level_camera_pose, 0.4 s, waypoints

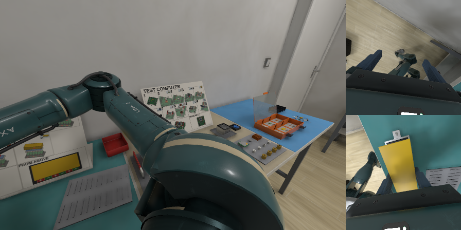R -332 335 76, 0 100 0, -49 0 87, 56. L -233 301 -514, 0 100 0, -70 0 71, 110. Base. Head -74 26. Camera 442, 0 44 90, 100 0 0
R417584269500600500451500587056 L442575122500600500430500571110 B500500500 E500500

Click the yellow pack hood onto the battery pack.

R417585269500600500451500587045
